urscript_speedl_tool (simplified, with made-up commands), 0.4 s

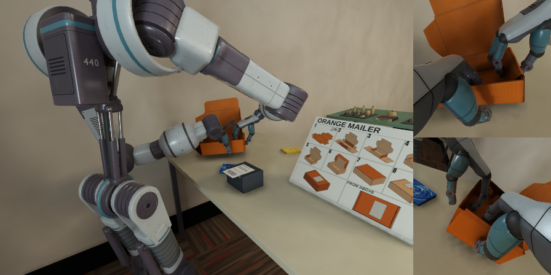R 180 404 1181, -15 99 3, -98 -15 16, 29, tips 22 38 152, 29 87 154, 5 86 154. L 83 415 1116, 34 92 19, 16 15 -98, 44, tips 21 -26 153, 30 -90 155, 6 -90 155. Base. Camera 481, -3 29 96, 100 9 0

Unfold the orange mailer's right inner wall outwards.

right: speedl(in_tool([0.000, 0.000, -0.001, 0.00, 0.01, 0.00]), a=5)
right: rq_move(226)
right: set_thumb([-0.002, -0.016, 0.006])
right: set_index([0.001, 0.011, 0.003])
right: set_middle([0.002, 0.004, 0.001])
left: speedl(in_tool([0.067, 0.035, 0.032, 0.38, -0.11, -0.25]), a=5)
left: rq_move(162)
left: set_thumb([0.000, 0.000, 0.000])
left: set_index([0.000, 0.000, 0.000])
left: set_middle([0.000, 0.000, 0.000])
set_base([0.000, 0.000, 0.000])
